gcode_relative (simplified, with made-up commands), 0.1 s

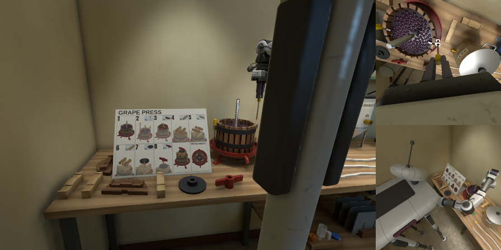R 732 -271 325, 0 0 -100, 39 -92 0, 14. Base. Camera -17 314 407, 93 -26 -26, -27 -96 1

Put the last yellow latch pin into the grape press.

G91 G1 X-0.5 Y0.4 Z-3.9 A0.0 B0.0 C0.0 S0.3
